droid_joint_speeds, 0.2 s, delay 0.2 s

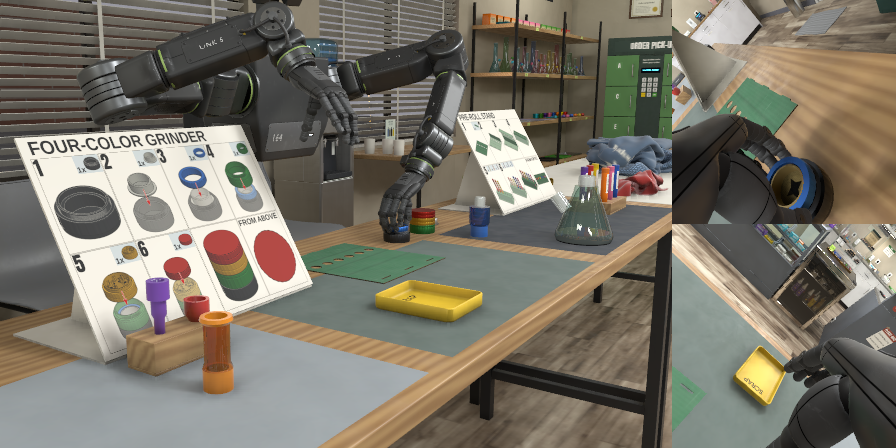R joints 67 82 -46 124 76 -81 39, 456 -340 248, 0 0 -100, 100 0 0, 81, tips 13 -10 103, 18 89 104, 3 89 105, -11 90 102, -24 88 86. L joints 111 26 -140 115 -34 20 107, 374 36 34, 0 0 -100, 26 96 0, 43, tips 11 -14 104, 19 -69 105, 3 -70 105, -11 -63 102, -23 -64 91. Torso joints 649. Base. Camera 1130 -1302 319, -56 81 -18, 83 56 0

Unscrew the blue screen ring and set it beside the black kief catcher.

[0.00, 0.01, 0.00, 0.01, 0.01, 0.00, 0.00, 0.00, 0.000, 0.000, 0.000, 0.000, 0.000, 0.000, 0.000, 0.000, 0.000, 0.000, 0.000, 0.000, 0.000, 0.000, 0.000, 0.08, 0.02, 0.01, 0.04, 0.02, 0.03, 0.03, 0.43, -0.001, 0.026, 0.000, 0.000, -0.015, 0.000, 0.001, -0.015, 0.000, -0.001, -0.016, 0.001, 0.000, -0.010, 0.000, 0.000, 0.000, 0.000, 0.00]
